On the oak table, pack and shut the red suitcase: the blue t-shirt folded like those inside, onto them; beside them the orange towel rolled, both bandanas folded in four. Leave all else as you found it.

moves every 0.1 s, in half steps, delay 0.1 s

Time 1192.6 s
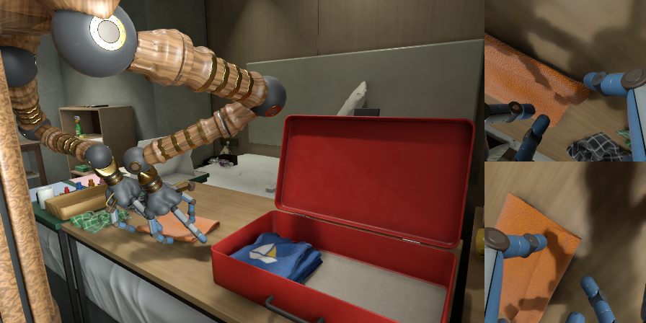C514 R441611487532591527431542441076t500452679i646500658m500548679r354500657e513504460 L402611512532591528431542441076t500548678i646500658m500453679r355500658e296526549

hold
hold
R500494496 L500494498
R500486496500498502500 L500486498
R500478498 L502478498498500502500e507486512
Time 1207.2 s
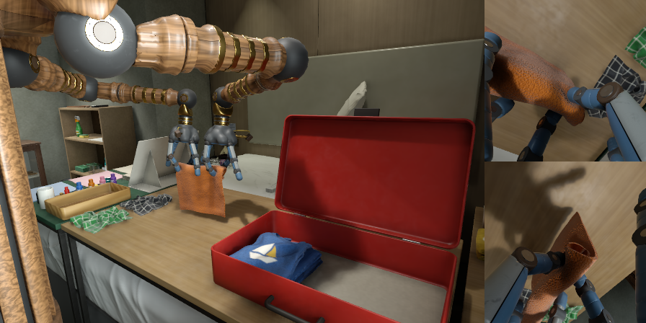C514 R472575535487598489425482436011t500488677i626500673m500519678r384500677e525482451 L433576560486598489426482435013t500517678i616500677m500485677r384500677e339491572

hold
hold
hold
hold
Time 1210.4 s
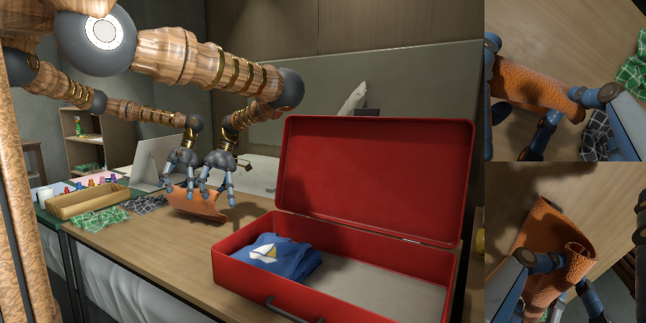C514 R464597522465589470433454442010t500489677i626500673m500519678r384500677e522503449 L425597547466589470433455441012t500518679i616500677m500487676r384500677e348507569

R489522479489500512500 L489522479491502512500e530516493
R491520480489500512500 L489522479491500514500e530516493
R491520480489500512500 L489520481489500514500e528520491
R491520480489500512500 L491518480489500512500
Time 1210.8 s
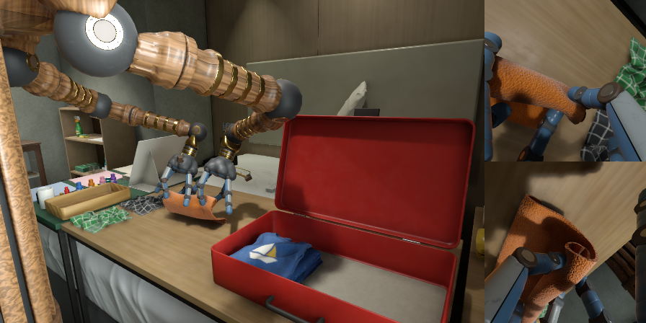C514 R461602518458583463437444446010t500489676i626500673m500519678r384500677e520509449 L422602542458583463437444446012t500518679i616500677m500487676r384500677e353511568

R489520481489500512500 L489518479491500512500
R487518479491500512500 L487518479491500512500
R487516477491500512500 L489518479489500512500
R491518480489500512500e484522507 L491518480489500512500e533512489
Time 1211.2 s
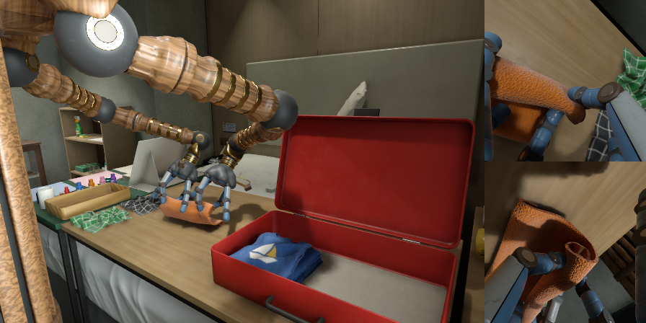C514 R458606514450576457443435450010t500489676i626500673m500519678r384500677e518516449 L419606538451576457443435450012t500518679i616500677m500487676r384500677e357515566

R491518482489500512500 L491518482491500512500e536504494
R493520486489500512500 L491518486491500512500e538506492
R497522488492500510500 L494520490491500512500e541510490
R498522494492500510500 L498522496492500510500e543512488
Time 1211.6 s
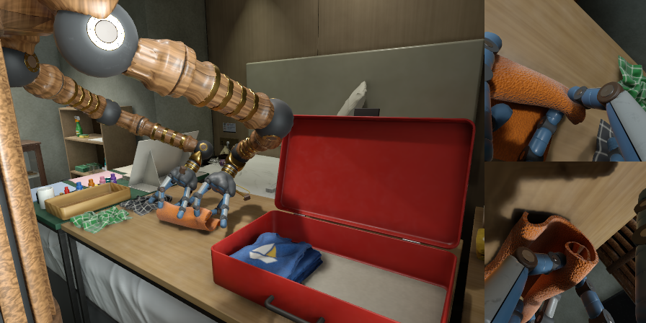C514 R456610510444567452449426456010t500489676i626500673m500519678r384500677e514521450 L417610535445568452449427456012t500519679i616500677m501488675r384500677e363516564

R502520500494500508500 L502520500494500508500e539522484
R504514504496500506500 L504516504496500506500e531516485
R502510502 L502510502498500504500e525512489
R502504500
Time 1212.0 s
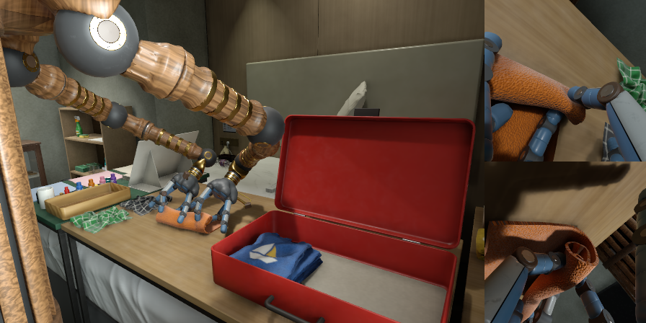C514 R457614511440562449453421460010t500489676i626500673m500519678r384500677e509524453 L418614535441562448453422459011t500519679i616500677m501488675r384500677e368519562

L500500498
hold
hold
Ri504500498
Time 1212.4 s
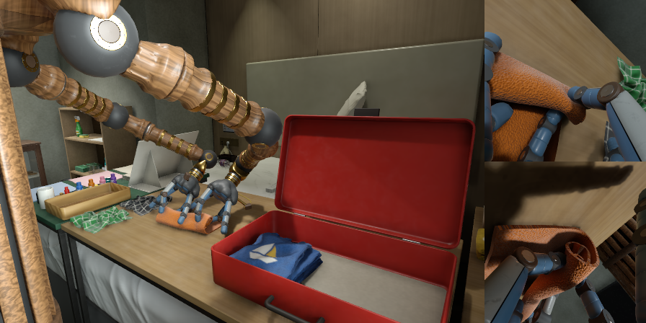C514 R457615511441562449453422459010t500489676i626500673m500519678r384500677e509524453 L418615535441562448453422459011t500519679i616500677m501488675r384500677e368519562

Rt500498500i505500496m500496497r492500496 Lt500497497i508500496m499500499r492500496
Rt500488502i508500494m500505500r480500488 L498496498t500505499i517500491m499490502r480500488
Rt500482502i515500489m501511501r479500487 Lt500511500i528500482m499483504r479500487
Rt500483502i513500490m501512502r484500489 Lt500511500i521500485m500483503r484500489
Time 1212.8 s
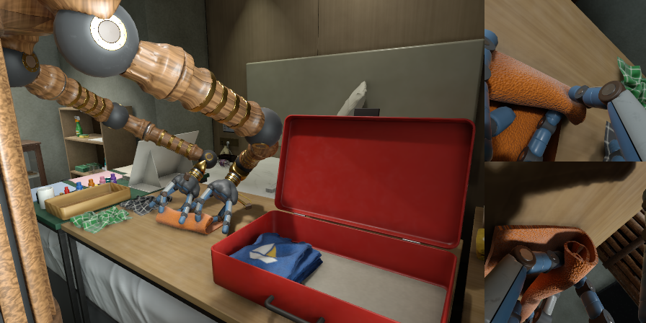C514 R457615511441562449453422459020t500481678i633500668m499521677r371500670e509524453 L418614536441562449453422459021t500522678i628500671m500482676r371500670e368519562

Ri510500492r487500490 Lt500507501i510500492m500485503r487500490
Rt500493501r491500493 Lt500502500i505500496m500485503r491500493
Ri505500496m500501500 L502502498m500484504
R500500498498500502500t500494502i503500497 Lm500483505
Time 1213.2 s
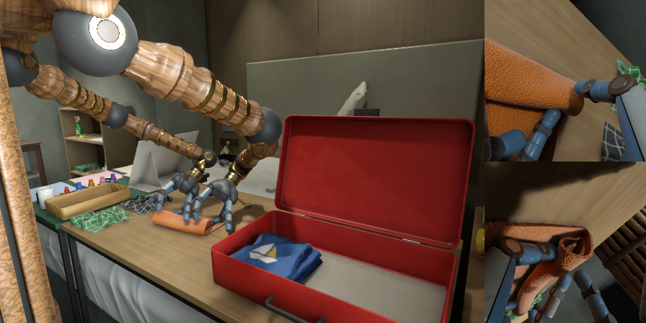C514 R457614511441562449453422459041t500471678i644500660m500531679r355500658e509524453 L417614535441562449453422459035t500531679i644500660m500477675r354500658e368519562

R500500496 L500502498m500482505
R500500496 L498502496m500481506
R498498494 L498500496498500502500m500481506
R498498494t500495502 L498500496m501480506
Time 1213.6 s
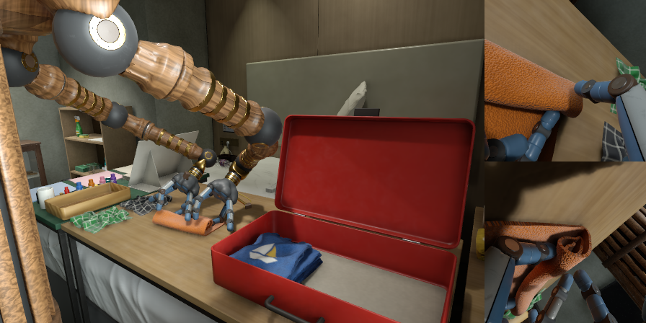C514 R457614511441562449453421460042t500469678i646500657m500531679r354500658e509524453 L417613535441563449453422459038t500531679i646500658m499474676r354500658e368519562

R498496494 L498500494m501481506
R498496494 L498500494m501481506
R498496494 L498500494
R498496494t500498501 L498500494
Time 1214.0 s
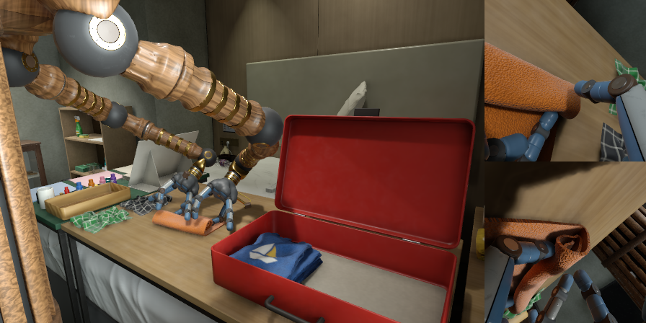C514 R456613510440562449453421460045t500467679i646500657m500531679r354500658e510524453 L417613535441562449453422459043t500531679i646500658m499469679r354500658e367518563

R498496494t500499501 L498500494m502485504
R498494494 L498498494
R498494494t500501500 L498498494498502502500m503488503
Rt500502499 L498500494m503490502
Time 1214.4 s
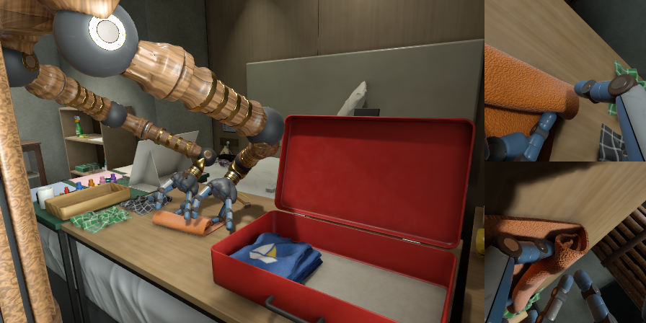C514 R456612509440562448453421460046t500466680i646500657m500531679r354500658e510524452 L417612534441562449453422459047t500531679i646500658m499464681r354500658e367518563

R498496496t500503499 L498500494m503492502
Lm504494501
Lm504495501
Lm503497500
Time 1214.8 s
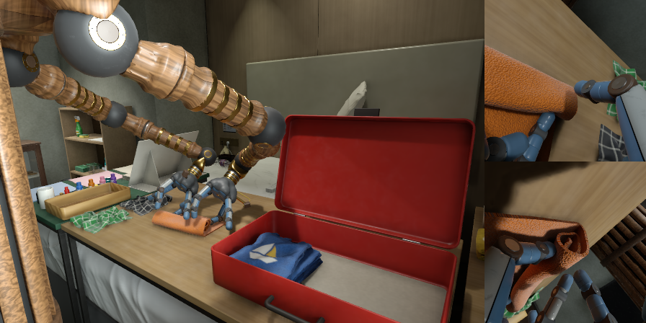C514 R456612509440561448453421460043t500469679i646500657m500531679r354500658e511524451 L417611534440562449453421459048t500531679i646500658m501464681r354500658e367518563

Lm502498500
Lm502498500
Lm502499500
R502496500 L502500500500500500500m501500500
R506496506502498498500 L504498506
R507494512504498496500 L507496512502500498500m500500501
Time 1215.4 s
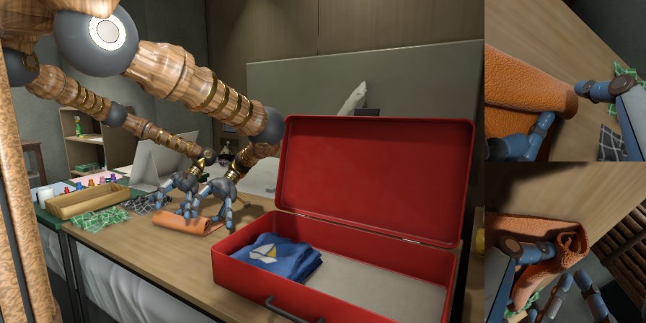C514 R456612510441562448453422459043t500469679i646500657m500531679r354500658e510523452 L417611535441562449453422459046t500531679i646500658m502466680r354500658e367518563

R511490517504500494500 L511494517504500494500m500501500
R513488519506500492500 L513490519506500492500m499502500
R513488521510500490500 L513488521508500490500m499503499
R513486519513500489500e510472508 L513486519511500486500m499503499
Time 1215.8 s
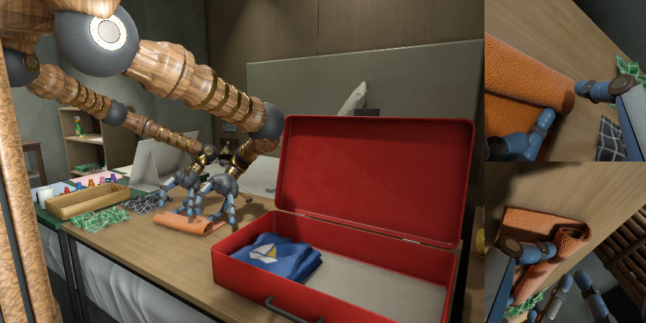C514 R459610515445568451449426455043t500469679i646500657m500531679r354500658e511520454 L420610539444567452449426456044t500531679i646500658m501467680r354500658e366516564

R513484517513500487500e512470507 L513484517513500487500m499502499e489474512
R509484514513500487500 L509484514513500487500e487474511
R508486510513500487500 L508486510511500486500e482480509
R504486504511500486500 L504486506511500486500
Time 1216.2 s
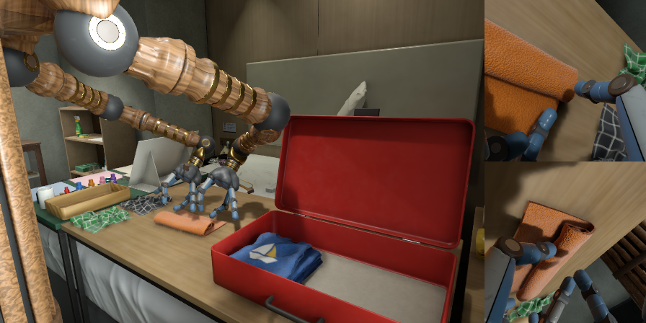C514 R462607519452577458442436449043t500469679i646500657m500531679r354500658e515514453 L423607543451577458442436450043t500531679i646500658m500469679r354500658e362510567

R502484500511502486500 L502486502513500487500
R500484498513500487500 L498484498513498487500
R498482498513500487500 L498482496511500486500
R498482496513500487500 L498482496511500486500
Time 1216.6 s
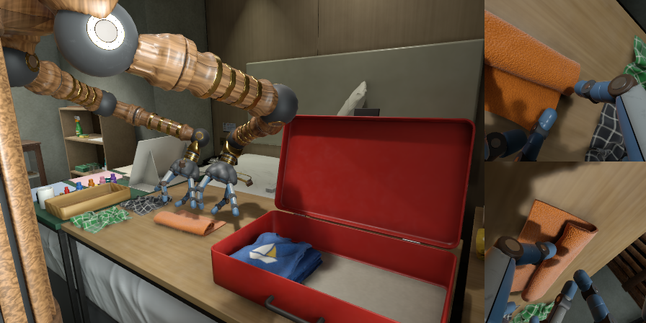C514 R462604520461585465436447444043t500469679i646500657m500531679r354500658e520508450 L423605544460585466436447445043t500531679i646500658m500469679r354500658e354506569

R498484496513500487500e516472493 L498482496511500486500
R498482496511500486500e514470497 L498482496511500486500e474480507
R498482494511500488500e512472497 L498482496511500486500
R498480494511500488500 L498480496513500487500
